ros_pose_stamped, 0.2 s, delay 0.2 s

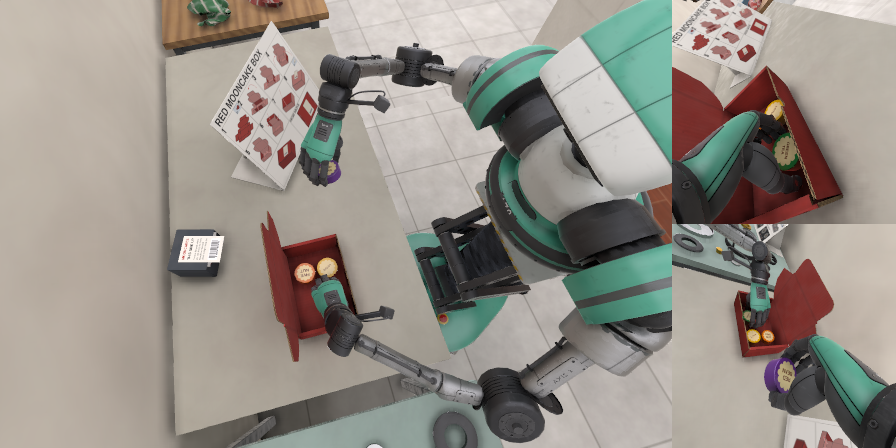R 454 -221 1011, -2 -1 -100, 65 76 -2, 50, tips 15 17 124, 21 83 125, 4 82 125, -13 76 122, -28 78 110. L 514 49 802, 7 0 -100, -6 100 -1, 69, tips 15 -5 125, 21 -89 125, 4 -88 125, -12 -89 122, -27 -91 108. Base. Camera 518 201 1639, -7 -40 -91, -97 23 -3
right_pose: {position: {x: 0.4540, y: -0.2211, z: 1.0114}, orientation: {x: -0.346, y: -0.938, z: 0.006, w: 0.008}}
right_gripper: {position: 0.0501}
right_thumb: {thumb_x: 0.0155, thumb_y: 0.0172, thumb_z: 0.1243}
right_index: {index_x: 0.0210, index_y: 0.0826, index_z: 0.1254}
right_middle: {middle_x: 0.0042, middle_y: 0.0820, middle_z: 0.1252}
right_ring: {ring_x: -0.0125, ring_y: 0.0759, ring_z: 0.1216}
right_little: {little_x: -0.0279, little_y: 0.0777, little_z: 0.1095}
left_pose: {position: {x: 0.5143, y: 0.0490, z: 0.8022}, orientation: {x: -0.028, y: 0.999, z: -0.002, w: 0.033}}
left_gripper: {position: 0.0686}
left_thumb: {thumb_x: 0.0146, thumb_y: -0.0049, thumb_z: 0.1246}
left_index: {index_x: 0.0207, index_y: -0.0887, index_z: 0.1254}
left_middle: {middle_x: 0.0036, middle_y: -0.0883, middle_z: 0.1251}
left_ring: {ring_x: -0.0123, ring_y: -0.0887, ring_z: 0.1216}
left_little: {little_x: -0.0273, little_y: -0.0907, little_z: 0.1085}
base: {forward: 0.0000, left: 0.0000, turn_left: 0.000}

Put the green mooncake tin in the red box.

right_pose: {position: {x: 0.4800, y: -0.1574, z: 0.9858}, orientation: {x: -0.269, y: -0.963, z: 0.006, w: -0.029}}
right_gripper: {position: 0.0353}
right_thumb: {thumb_x: 0.0162, thumb_y: 0.0353, thumb_z: 0.1212}
right_index: {index_x: 0.0207, index_y: 0.0734, index_z: 0.1247}
right_middle: {middle_x: 0.0039, middle_y: 0.0727, middle_z: 0.1238}
right_ring: {ring_x: -0.0125, ring_y: 0.0757, ring_z: 0.1215}
right_little: {little_x: -0.0280, little_y: 0.0777, little_z: 0.1095}
left_pose: {position: {x: 0.5135, y: 0.0496, z: 0.8630}, orientation: {x: -0.033, y: 0.999, z: -0.004, w: 0.029}}
left_gripper: {position: 0.0685}
left_thumb: {thumb_x: 0.0148, thumb_y: -0.0046, thumb_z: 0.1246}
left_index: {index_x: 0.0206, index_y: -0.0890, index_z: 0.1254}
left_middle: {middle_x: 0.0037, middle_y: -0.0885, middle_z: 0.1251}
left_ring: {ring_x: -0.0122, ring_y: -0.0891, ring_z: 0.1216}
left_little: {little_x: -0.0270, little_y: -0.0905, little_z: 0.1093}
base: {forward: 0.0000, left: -0.0001, turn_left: 0.000}
